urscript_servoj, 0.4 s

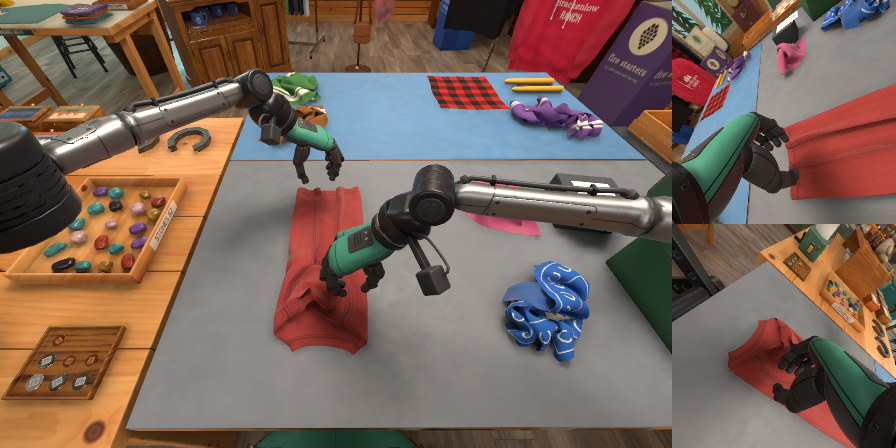R joints 82 48 -93 119 86 -54 -22, 362 -34 58, 0 -11 -99, -2 99 -11, 24, tips 16 31 122, 21 70 124, 4 72 124, -13 74 122, -28 76 109. L joints 88 23 -90 58 113 -56 -50, 617 38 90, 0 0 -100, -26 97 0, 44, tips 15 -17 124, 21 -76 126, 4 -76 126, -12 -77 121, -28 -79 109. Torso joints 249. Base. Head 0 43. Camera 134 0 497, 65 0 -76, 0 -100 0
servoj([1.4393, 0.8348, -1.6250, 2.0850, 1.4991, -0.9432, -0.3893]) # right
rq_move(191) # right
set_thumb([0.016, 0.031, 0.122]) # right
set_index([0.021, 0.070, 0.124]) # right
set_middle([0.004, 0.072, 0.124]) # right
set_ring([-0.013, 0.074, 0.122]) # right
set_little([-0.028, 0.076, 0.109]) # right
servoj([1.5429, 0.3977, -1.5684, 1.0091, 1.9657, -0.9831, -0.8645]) # left
rq_move(138) # left
set_thumb([0.015, -0.017, 0.124]) # left
set_index([0.021, -0.076, 0.126]) # left
set_middle([0.004, -0.076, 0.126]) # left
set_ring([-0.012, -0.077, 0.121]) # left
set_little([-0.028, -0.079, 0.109]) # left
set_torso([0.249])
set_base([0.000, 0.000, 0.0000])
set_head([-0.0010, 0.7492])

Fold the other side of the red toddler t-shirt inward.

servoj([1.4383, 0.7698, -1.6225, 2.0643, 1.5003, -0.8801, -0.3525]) # right
rq_move(154) # right
set_thumb([0.015, 0.021, 0.124]) # right
set_index([0.021, 0.074, 0.125]) # right
set_middle([0.004, 0.073, 0.125]) # right
servoj([1.5395, 0.3960, -1.5687, 1.0058, 1.9661, -0.9820, -0.8673]) # left
set_thumb([0.015, -0.018, 0.124]) # left
set_middle([0.004, -0.077, 0.126]) # left
set_ring([-0.013, -0.077, 0.121]) # left
set_torso([0.250])
